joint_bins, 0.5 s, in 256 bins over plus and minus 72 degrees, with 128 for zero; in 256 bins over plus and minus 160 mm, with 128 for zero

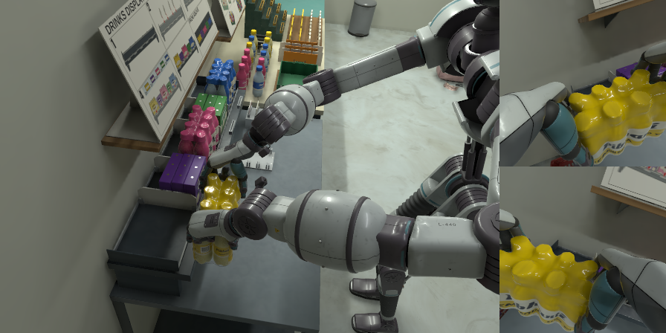R joints 74 -1 -68 84 23 -83 78, 719 306 266, 1 25 -97, 100 -4 0, 63, tips 8 1 152, 19 113 154, 9 56 79. L joints 112 75 -114 96 86 -33 31, 711 479 267, 0 -27 -96, -100 -5 1, 64, tips 13 -1 153, 18 -115 156, 9 -56 78. Torso joints 534. Base. Camera 562 1095 1089, 8 -74 -67, -99 -15 5

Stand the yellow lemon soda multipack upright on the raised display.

136 128 121 119 133 133 133 104 128 128 128 128 128 128 128 128 128 123 120 131 116 144 131 111 106 128 128 128 128 128 128 128 128 128 128 128 128 128
